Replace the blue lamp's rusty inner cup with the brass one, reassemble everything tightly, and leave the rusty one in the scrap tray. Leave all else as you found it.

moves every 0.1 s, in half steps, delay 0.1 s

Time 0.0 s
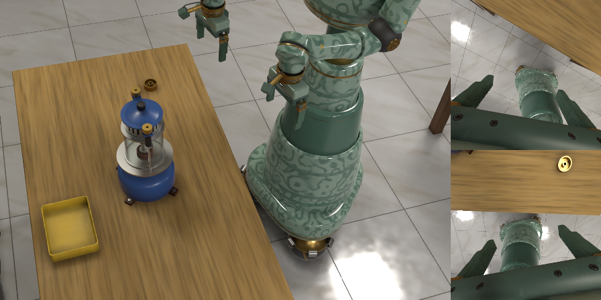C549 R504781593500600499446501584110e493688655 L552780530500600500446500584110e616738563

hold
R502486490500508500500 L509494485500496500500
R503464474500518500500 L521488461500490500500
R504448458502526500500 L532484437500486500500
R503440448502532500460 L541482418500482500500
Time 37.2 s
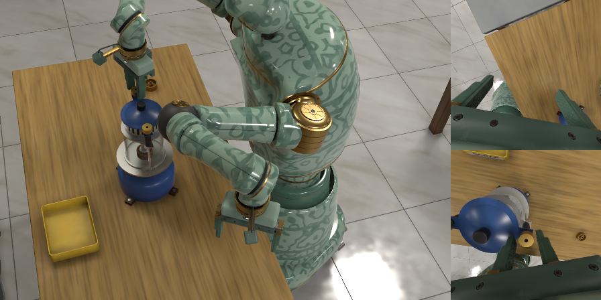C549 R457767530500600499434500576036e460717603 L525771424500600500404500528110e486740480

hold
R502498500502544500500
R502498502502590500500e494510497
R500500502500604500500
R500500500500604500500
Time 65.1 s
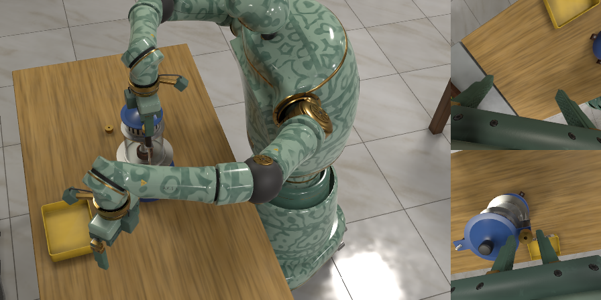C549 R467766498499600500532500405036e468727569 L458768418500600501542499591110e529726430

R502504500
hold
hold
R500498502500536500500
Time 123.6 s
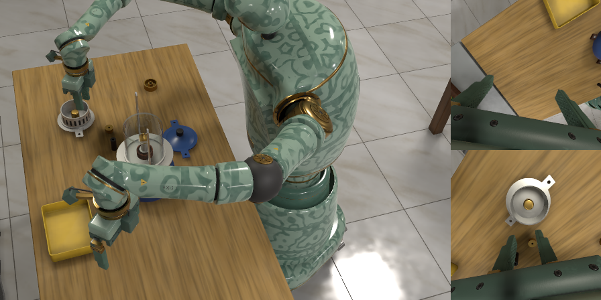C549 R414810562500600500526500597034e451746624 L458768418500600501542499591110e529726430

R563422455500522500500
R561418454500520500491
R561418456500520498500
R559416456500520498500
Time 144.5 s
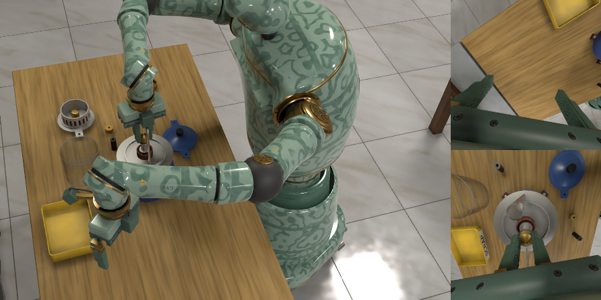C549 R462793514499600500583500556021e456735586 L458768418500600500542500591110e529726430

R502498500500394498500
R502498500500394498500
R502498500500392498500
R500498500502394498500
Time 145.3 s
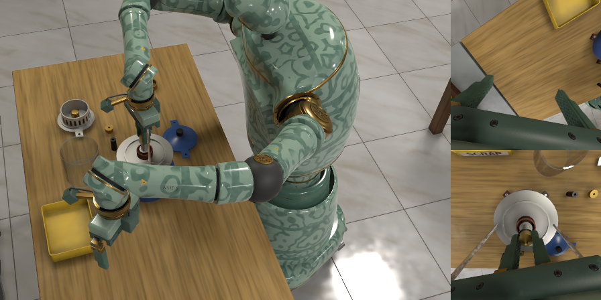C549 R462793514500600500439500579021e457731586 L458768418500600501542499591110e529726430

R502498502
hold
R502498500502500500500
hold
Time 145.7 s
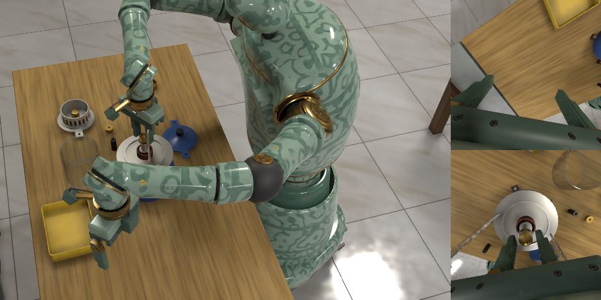C549 R462793514500600500420500560034e457730586 L458768418500600501542499591110e529726430

hold
R500498502
hold
hold
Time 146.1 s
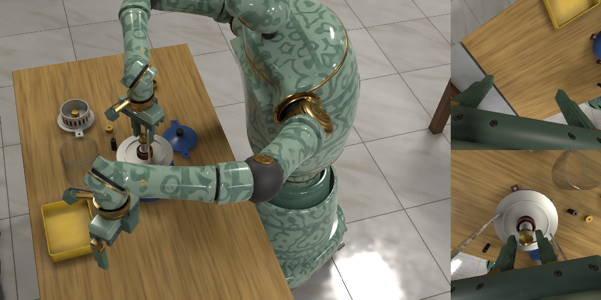C549 R462793514500600500420500559034e458730586 L458768418500600501542499591110e529726430

hold
R502500500500546500500
R502500500500592500500
R500498500500604502500
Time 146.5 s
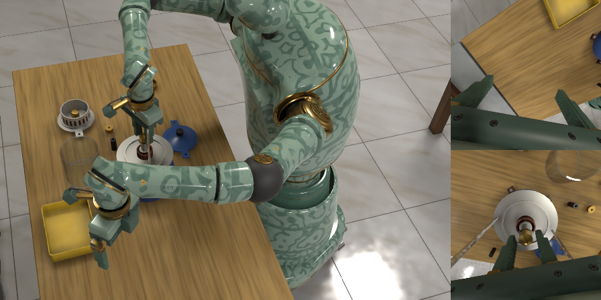C549 R462793514500600501437500577034e458730586 L458768418500600501542499591110e529726430

R500498500500606502500
R502500502500606500500
R502500502500606500500
R502500500500608500500
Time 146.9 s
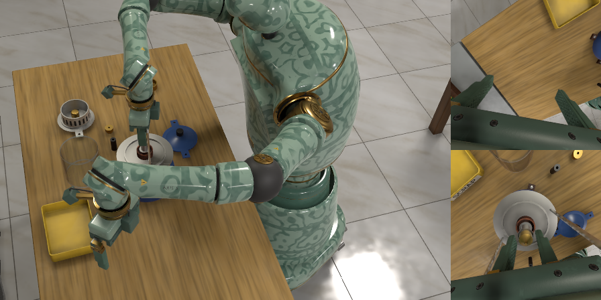C549 R462793514500600500523499597034e457732586 L458768418500600501542499591110e529726430

R502498500500606502500e494516501
R500498500500606502500
R500500500500606500500
R502498500500606500500
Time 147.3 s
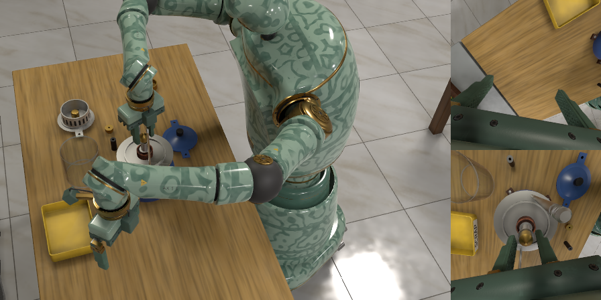C549 R462793514500600500587500550034e456735586 L458768418500600500542500591110e529726430

R502498500500606502500
R502500500500606502500
R502500502500608500500
R500500502500606500500
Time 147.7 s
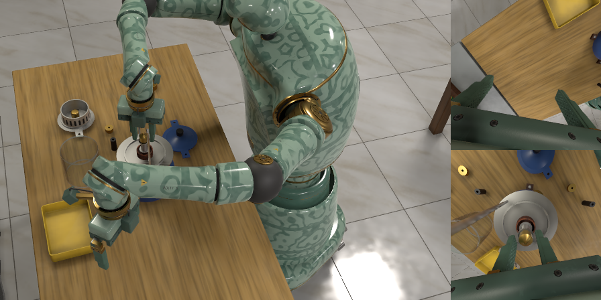C549 R462793514500600500598500480034e455737586 L458768418500600501542499591110e529726430

R502498500502606500500e496520497
R502500500502606500500
R502500500500606502500
R502498500500606502500
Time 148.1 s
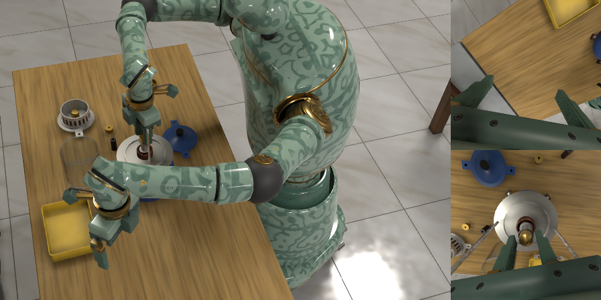C549 R462793514500600500552500414034e454741586 L458768418500600501542499591110e529726430

R502498500500606500500
R502500500502606500500
R500500500502606500500e499524496
R500500500500604502500
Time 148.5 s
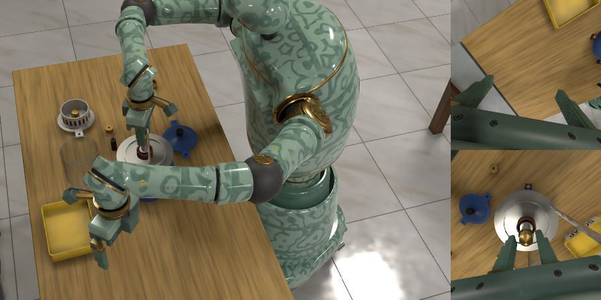C549 R462793514500600500473500404034e454745586 L458768418500600501542499591110e529726430

R502500502500606502500
R502498502502606500500
R502498500500606500500
R502500500500606500500
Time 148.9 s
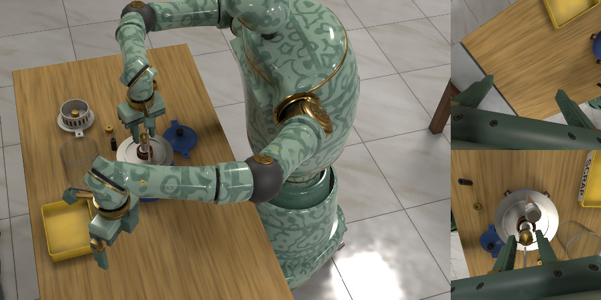C549 R462793514500600500411500454034e453750585 L458768418500600501542499591110e529726430

R502500500500598500500
R500498500500562500500
hold
hold
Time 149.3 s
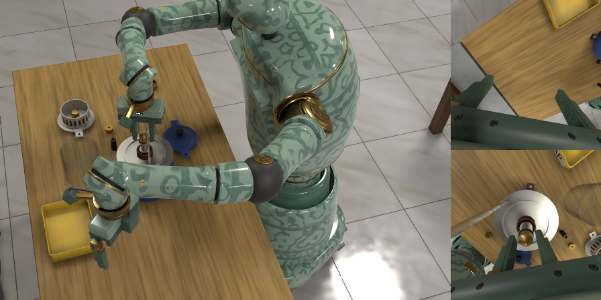C549 R462793514500600500401500511034e453754584 L458768418500600501542499591110e529726430

R502500500502500500466
hold
hold
hold
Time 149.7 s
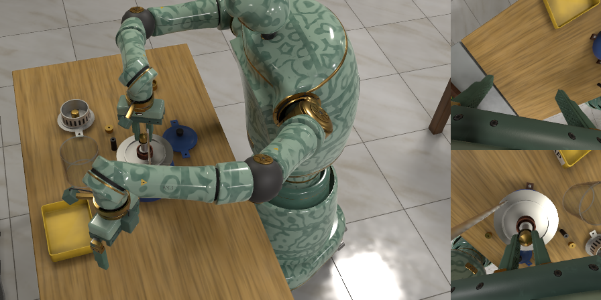C549 R462793514500600500401500511021e454754584 L458768418500600500542500591110e529726430

R502498500500492500500
R502498500498454500500e500498502
R502498500498414500500
R502498500498396500500
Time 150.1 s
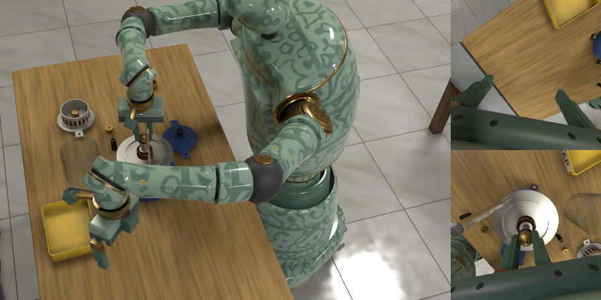C549 R462793514500600500401500486021e454753584 L458768418500600501542499591110e529726430

R502498500498394500500
R502498500498394498500
R502498500500392498500
R502498500500394498500
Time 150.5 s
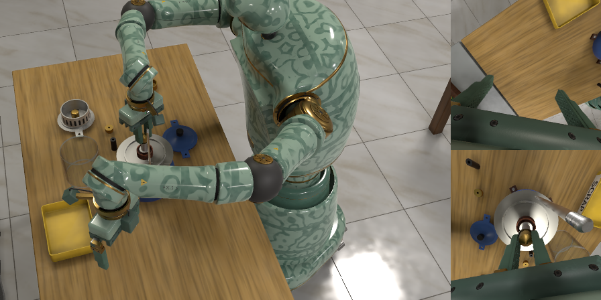C549 R462793514500600500451500413021e454746585 L458768418500600500542500591110e529726430

R502498500500394498500
R502498500500394498500
R502498500500394498500e502488502
R502498500500394498500
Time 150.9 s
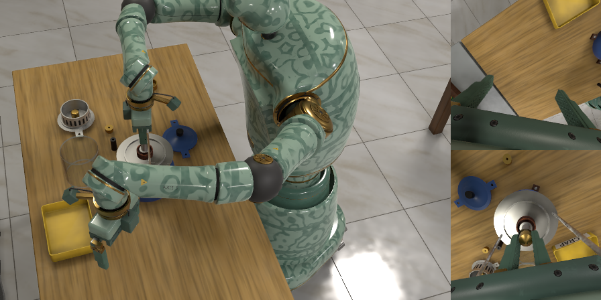C549 R462793514500600500520500402021e454743586 L458768418500600500542500591110e529726430

R502498500500394498500
R502498500500394498500
R502498500500394498500
R502498500500394498500
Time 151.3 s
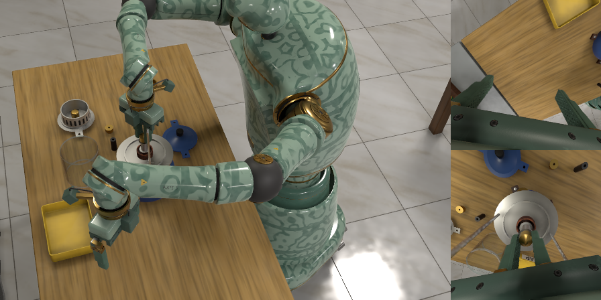C549 R462793514500600500585500448021e455739586 L458768418500600500542500591110e529726430

R502498500500392498500
R502498500500392498500
R502498500500394498500
R502498500500394498500
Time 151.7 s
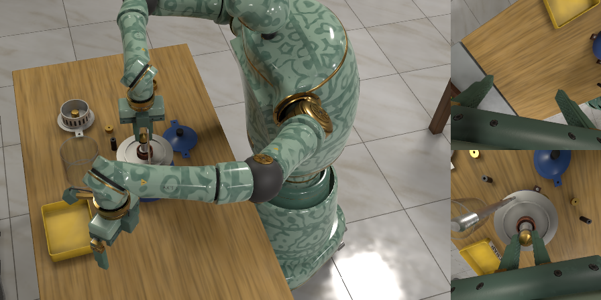C549 R462793514499600500596501528021e456735586 L458768418500600500542500591110e529726430

R502498500500396498500
R502498500500394498500e502494500
R502498500500392498500
R502498500500394498500
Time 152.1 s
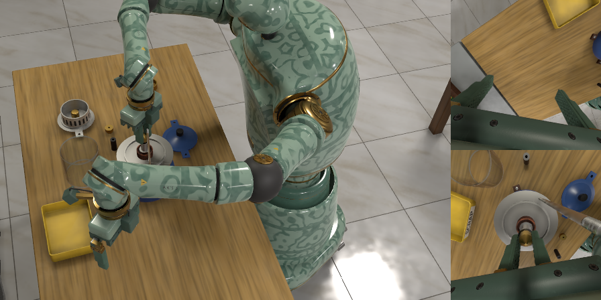C549 R462793514499600499546501589021e456733586 L458768418500600500542499591110e529726430

R502498500502392498500
R502498500502392498500
R500498500502394498500
R500498500502394498500
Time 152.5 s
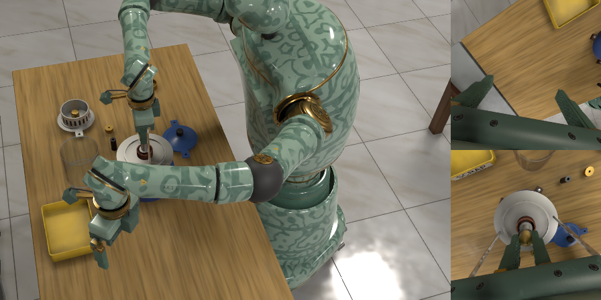C549 R462793514500600499466501594021e457731586 L458768418500600500542500591110e529726430

R500496500502402500500
R500494500500440500500
R500490500500480500500
R500488500
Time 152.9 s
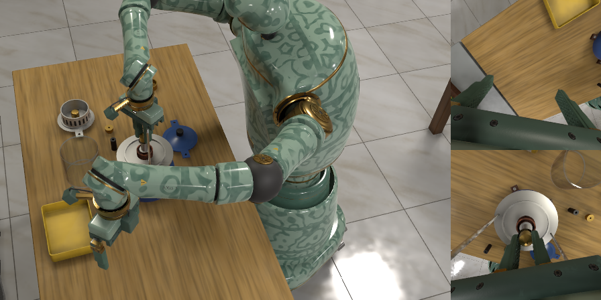C549 R462793514500600500420500561021e458729586 L458768418500600501542499591110e529726430

R500486500
hold
R500486500500500500500
hold
hold
R502498500500500500500
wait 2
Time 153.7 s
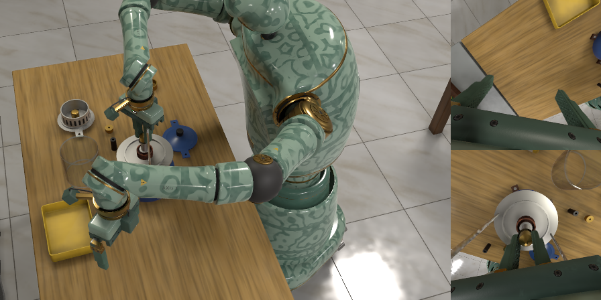C549 R462793514500600500420500560021e458729586 L458768418500600501542500591110e529726430

hold
hold
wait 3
R502498500500500500513
hold
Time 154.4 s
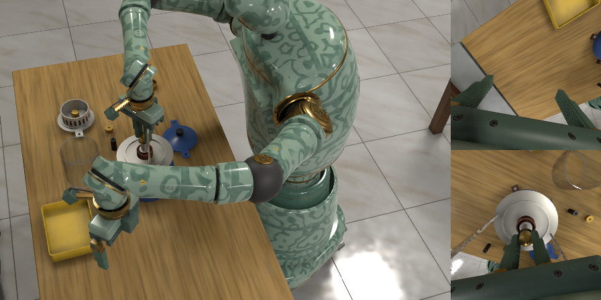C549 R462793514500600500420500560021e458729586 L458768418500600501542499591110e529726430

hold
hold
R500498502500512500500
R500494502500552500500
